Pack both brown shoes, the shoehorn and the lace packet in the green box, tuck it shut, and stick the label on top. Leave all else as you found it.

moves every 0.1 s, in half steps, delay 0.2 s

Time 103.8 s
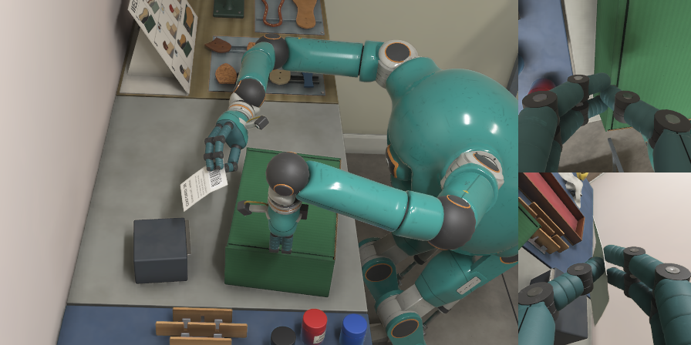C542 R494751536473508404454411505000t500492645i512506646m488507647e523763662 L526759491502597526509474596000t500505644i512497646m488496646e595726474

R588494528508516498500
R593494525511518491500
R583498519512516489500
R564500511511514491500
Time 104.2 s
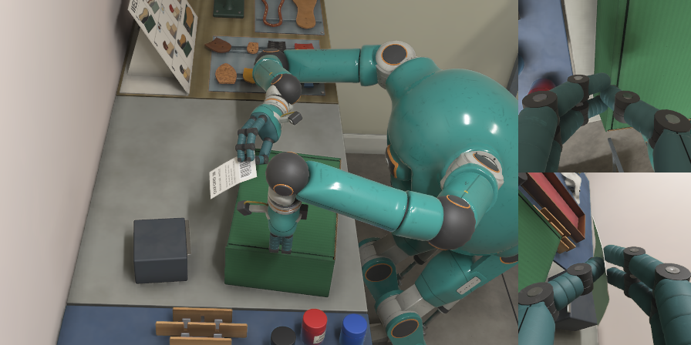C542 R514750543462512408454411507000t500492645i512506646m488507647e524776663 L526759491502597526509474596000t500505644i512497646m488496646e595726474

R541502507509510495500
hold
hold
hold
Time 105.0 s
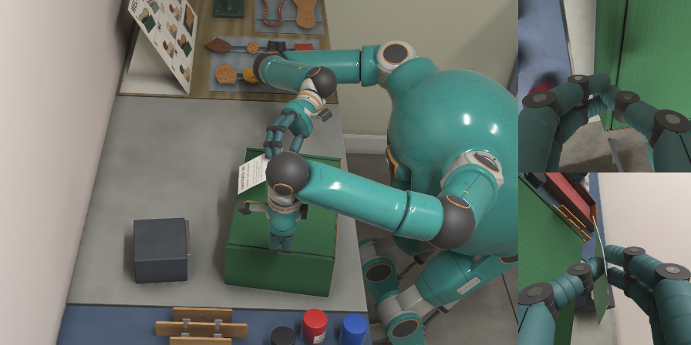C542 R524751545456519412450414506000t500492645i512506646m488507647e523773658 L526760492502597525509475596000t500505644i512497646m488496646e595726474

R557562495496500465500 L487504586480502505500
R550554494494500462500 L488504595480502505500
R538540494495500464500 L490506596481500504500e469472539
R528526496498500469500 L489506594486500504500e467474542
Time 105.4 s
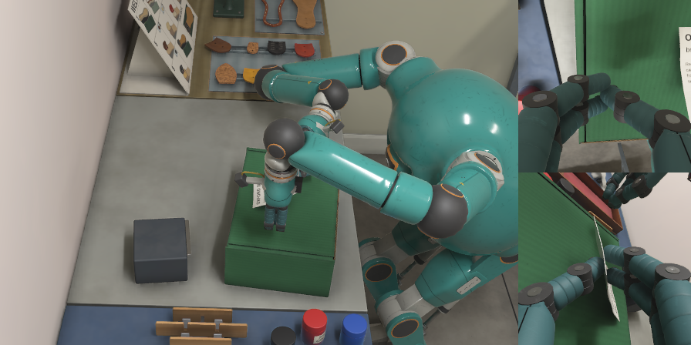C542 R536764543463526411430429508000t500492645i512506646m488507647e525785653 L523760510500600509511491599000t500505644i512497646m488496646e590721479

R518514499500500479500 L493508587490502503500e467478542
R509506499499500491500 L496508569494502501500
L498506549
R499500498500500500500 L498502524
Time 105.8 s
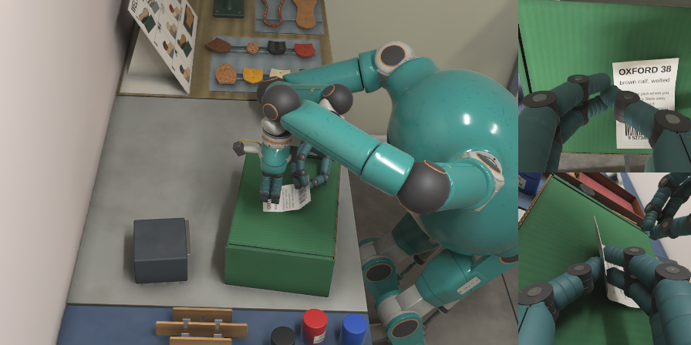C542 R540768543467531411420441509000t500492645i512506646m488507647e526788650 L521762527498600500512500599000t500505644i512497646m488496646e585717486

hold
L500500500
hold
hold
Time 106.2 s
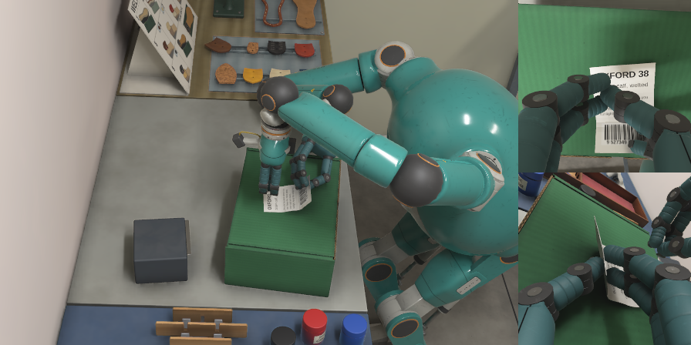C542 R540768543467531411420441509000t500492645i512506646m488507647e526789650 L521762532498600500512500599000t500505644i512497646m488496646e582716490

hold
L512518514
L524534525
L519542521
L510542510
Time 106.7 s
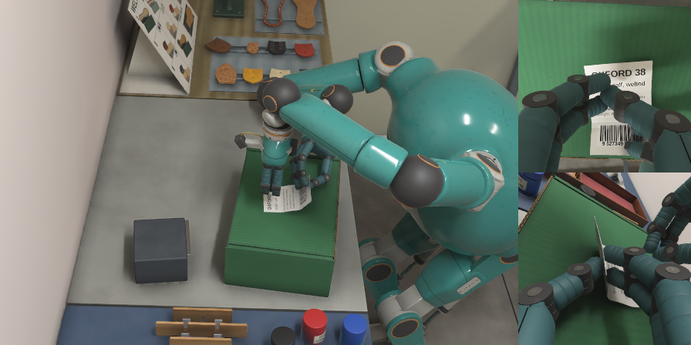C542 R540768543467531411420441509000t500492645i512506646m488507647e526789650 L524766535498600500512500599000t500505644i512497646m488496646e582717489

L504536502
L500526500
L500514500
Lt500495498i500504499m500503499
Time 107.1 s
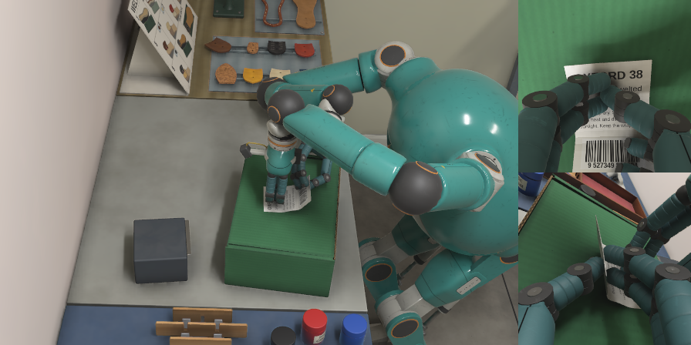C542 R540768543467531411420441509000t500492645i512506646m488507647e526789650 L525773536498600500512500599000t500505644i512497646m488497645e582719487

Lt500486493i500511495m500510496
Lt500479487i500517491m500516492
Ri500498500m500498500 Lm500516491
Rt500501500i500499500m500499500 L501510502t500481488i500516491m500516492
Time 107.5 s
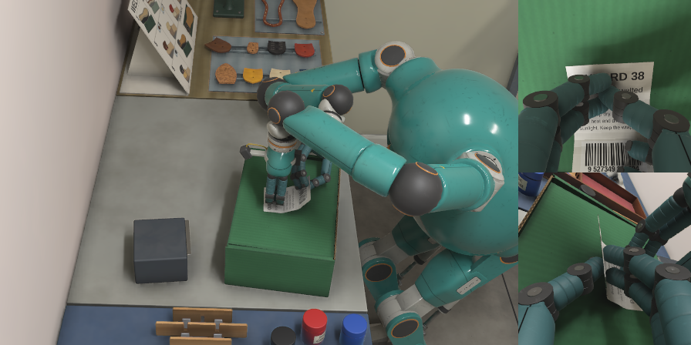C542 R540768543467531411420441509000t500492645i512506646m488507647e526789650 L525773536497600500512500599000t500503644i512498645m488498645e582719487

R500498500t500499500i500501500m500501500 L501512502
Rt500498500i500502500m500502500
Rt500496500i500504500m500504500
Rt500495500i500505500m500505500 L501512502
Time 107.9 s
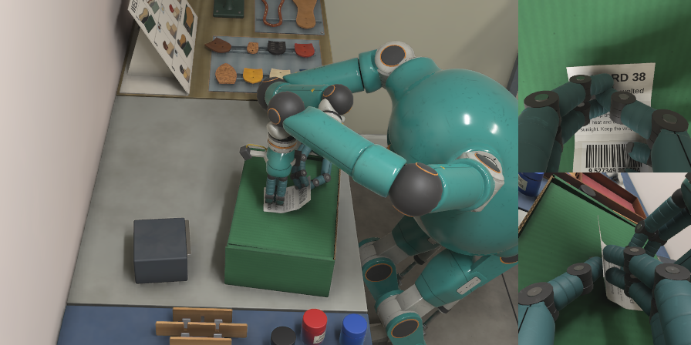C542 R540768543467531411420441509000t500491646i512507647m488508647e526789650 L525773536497600500512500599000t500501643i512499644m488499644e582719487

R500500500499500498500t500492500i500507500m500507500 Lt500484491i500513494m500513494
R506500499499500494500t500492500m500505499 Lt500491494i500508496m500507496
R513502499499500491500t500493500e499498494 Lt500497498i500503499m500502499
R522500499498500489500t500495500
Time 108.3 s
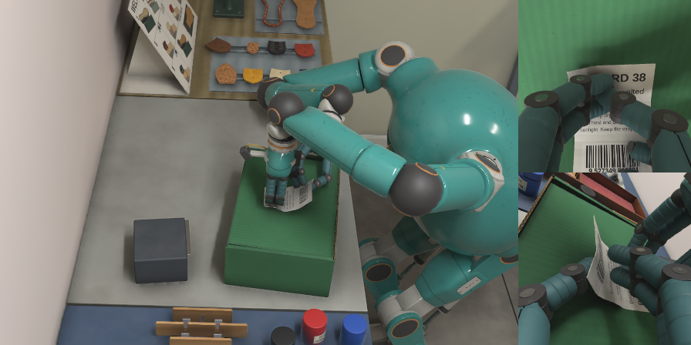C542 R540768543467531411419443510012t500485645i512513647m488514647e526789650 L525773536497600500512500599000t500502643i512499644m488499644e582719487

R529498497499500487500 L500512500500498500500t500487493i500510496m500510496
R541496495499498487500 Lt500481488i500515492m500515492
R555490496503498489500 L501510495m500515492
R566468515515498494500t500498500 L515508482t500482489m500514493e517498486
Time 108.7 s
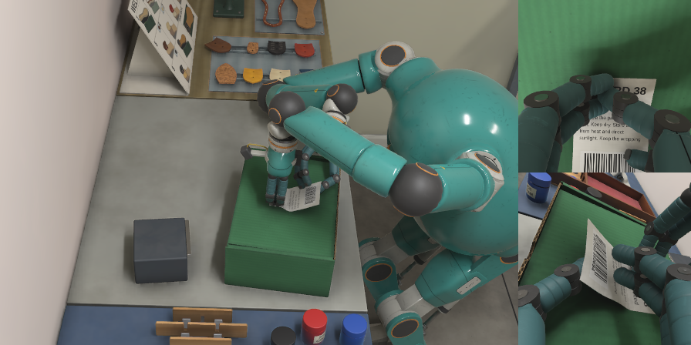C542 R546768542470534411414450510016t500482645i512515647m488515646e526789646 L525774537497600501511500599000t500502642i512500644m488499644e582719487

R571444535527498498500t500499500 L533506469e530508469
R571432547538498499500t500502500e492360438 L551506473e534518459
R567432549543498498500t500503500e499332459 L560506484
R553440543536498498500e508336493 L566506490
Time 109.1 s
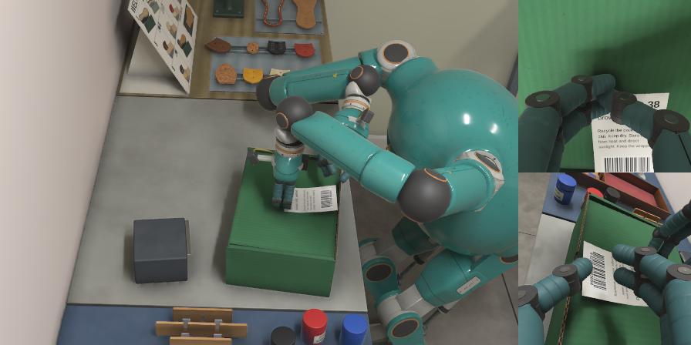C542 R561759549473550418412452500017t500481645i512515647m488515646e525769633 L531774532497600501511500599000t500501642i512501644m488501644e587721482

R538456534527498498500e513372515 L565506497
R520476519e510430510 L549506520e507510489
R505494504504500500500 L527506547
L504506560
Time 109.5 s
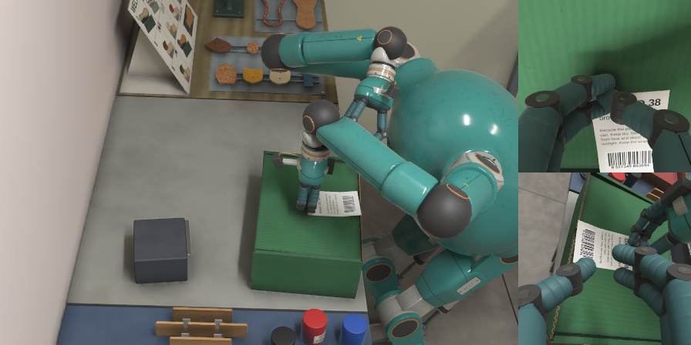C542 R569749556474565428412453490014t500484645i512515647m488515646e526745633 L542774532496600500511500599000t500501642i512500644m488501644e593722477

L487506561
R500500500 L464506534
L445506509
L435506498
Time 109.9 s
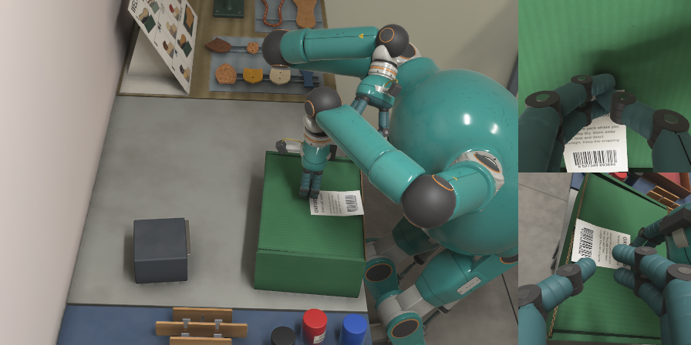C542 R570749556474566429412453489014t500484645i512515647m488515646e527742633 L541774544497600500511500599000t500501642i512501644m488501644e585721483

L435506498e469500527
L434506501
L437506499
L457508477
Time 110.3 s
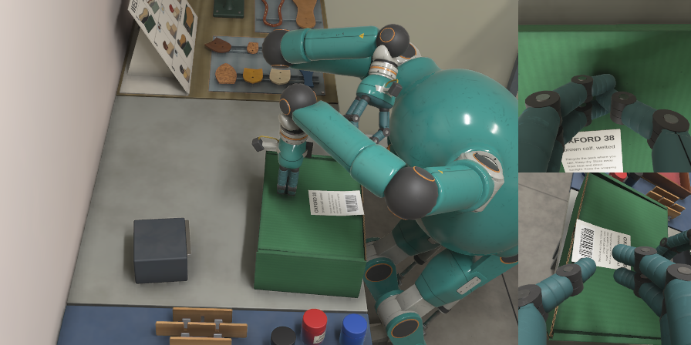C542 R570749556474565429412453489014t500484645i512515647m488515646e527742633 L528773544498600501511500599000t500501642i512501644m488500644e578721489

L477508448
L490508439
L496508445
L499508466
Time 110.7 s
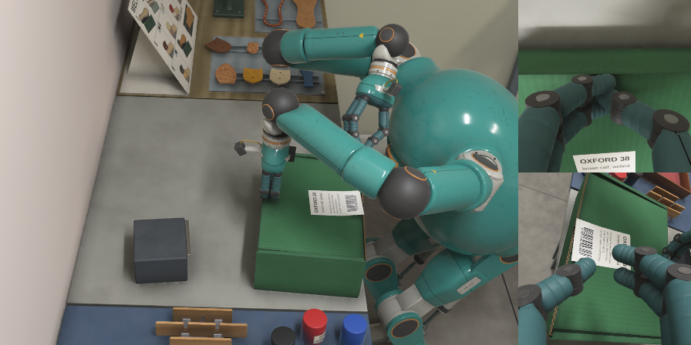C542 R570749556474565429412453489014t500484645i512515647m488515646e527742633 L522773536497600501511499599000t500501642i512501644m488501644e579724487

L500508484
hold
hold
hold
hold
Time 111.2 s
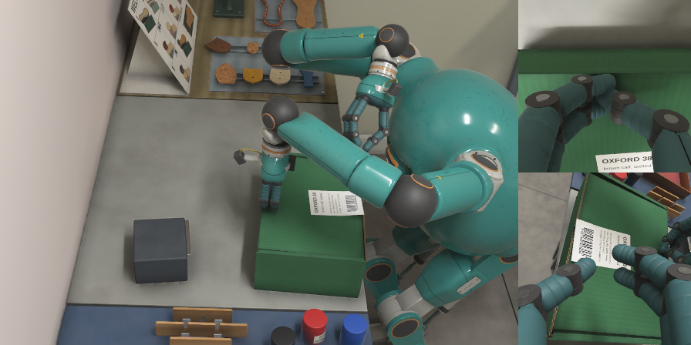C542 R570749556474565429412453489014t500484645i512515647m488515646e527742633 L522773532497600501511500599000t500501642i512501644m488501644e580724485

R499500498
R498500497
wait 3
Rt500491500i500509500m500509500 L503480489501500497500t500487492i500509495m500508495
Rt500483500i500518500m500517500 L509452476503500498500t500508501i500488502m500488502
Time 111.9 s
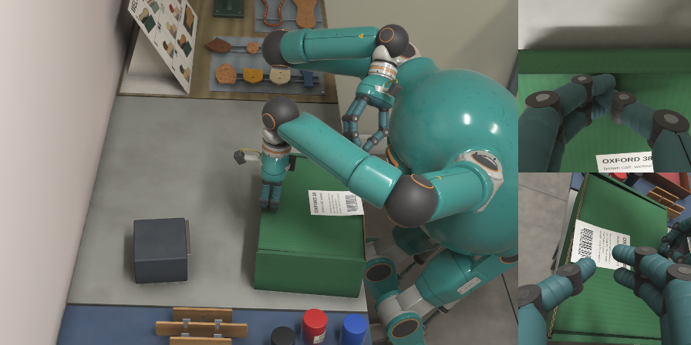C542 R569749556474565429412453489014t500484645i512515647m488515646e527742633 L522773532497600501511500599000t500501642i512501644m488501644e580724485

R500498500t500476500i500524500m500524500 L524434454511500498500t500533504i500469503m500469503e540484477
Rt500474500i500527500m500526500 L538432430514500496500t500540504i500465503m500463503
L547440413516500495500i500471502m500470502
L548450408518500494500t500519500i500479500m500479500
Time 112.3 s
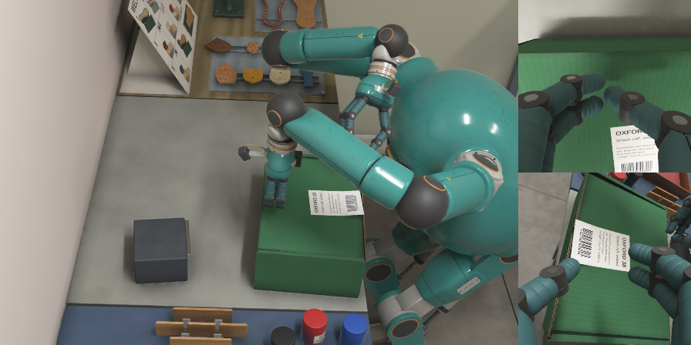C542 R569749556474565429412453489058t500462646i512536647m488537647e527742633 L527761522499600507511493599029t500525646i512478647m488478647e588722480

L549458405518500494500i500488499m500489499
L548464410518502494500
L540472429514502496500
L528482449510500497500
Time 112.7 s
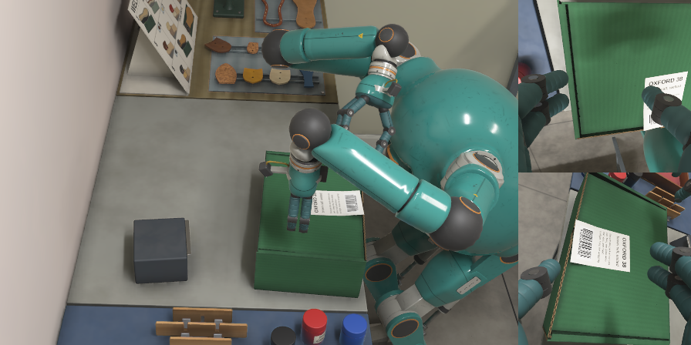C542 R569749556474565429412453489079t500451645i512548647m488547647e527742633 L538751502502598521511479597068t500543646i512459647m488458647e601726471

L513492474
L502498492
L500500500500500500500
hold
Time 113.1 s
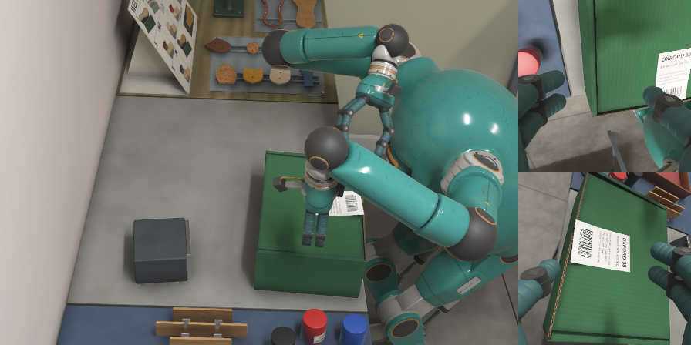C542 R569749556474565429412453489079t500451645i512548647m488547647e527742633 L542749496503597526511474596069t500543646i512457647m488457647e604727469

hold
hold
R501500502
hold
hold
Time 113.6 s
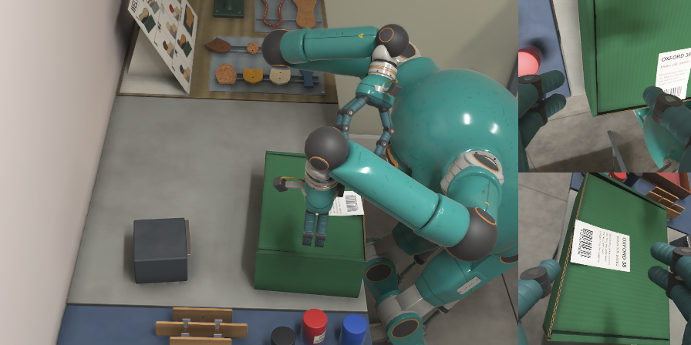C542 R569749556474566429412453489079t500451645i512548647m488547647e527742633 L542749496503597526511474596069t500543646i512457647m488457647e604727469

hold
R508506491509490511500
R516516479520476523500e514466488
R522524466531464533500e520454479 Le504494502
R527530459537454541500e525460460 L500500500
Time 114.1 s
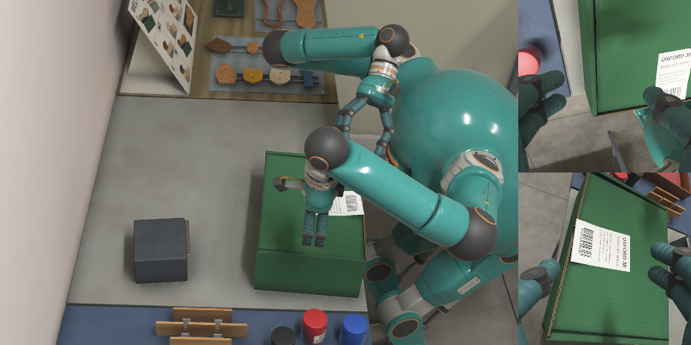C542 R571750555474567431416449482079t500451645i512548647m488547647e528739632 L542749496503597526511474596069t500543646i512457647m488457647e604728469

R532534456539446544500
R531540454540444542500
R530546455539444540500
R528552456540444537500
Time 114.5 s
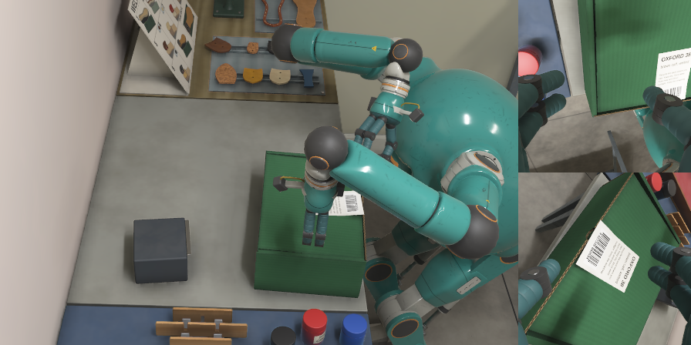C542 R577757546474577442448438441079t500451645i512548647m488547647e535732621 L542749496503597526511474596069t500543646i512457647m488457647e605727470

R520566463533450529500
R509578472526458522500
R492576482520468514500
R478568490513478511500
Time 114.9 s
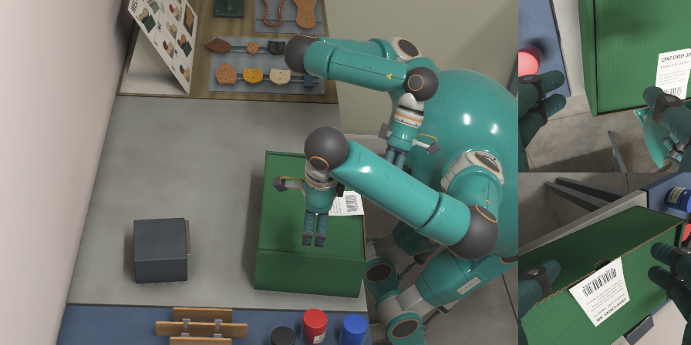C542 R582771537474585454492451413079t500451645i512548647m488547647e540735610 L542749496503597526511474596069t500543646i512457647m488457647e605727470

R472546495506488506500
R472524500
R465508504
R458502503500500500500
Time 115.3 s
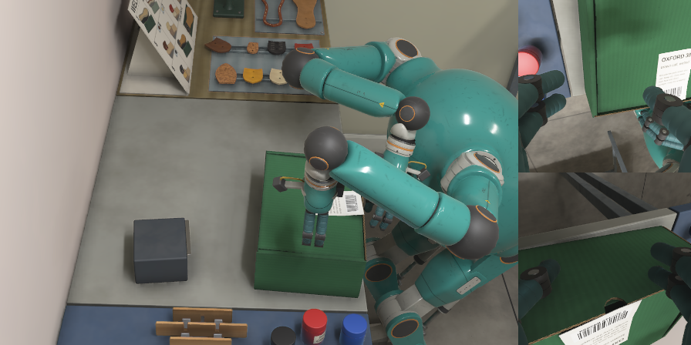C542 R578783535474587458508458409079t500451645i512548647m488547647e538740610 L542749496503597526511474596069t500543646i512457647m488457647e605727470

R451502503501500502500
R448502502
R448500502
R454498501
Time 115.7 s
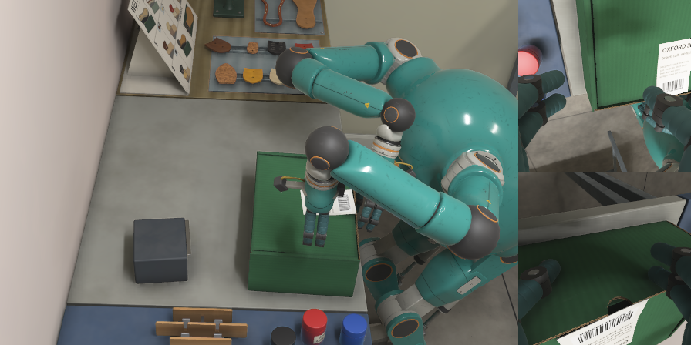C542 R569784536475587458508459409079t500451645i512548647m488548647e534743616 L542749496503597526511474596069t500543646i512457647m488457647e605727470

R481486490501500502500
R507470480504498502500t500499500
R514450464505494504500m500501500
R508440454507490505500
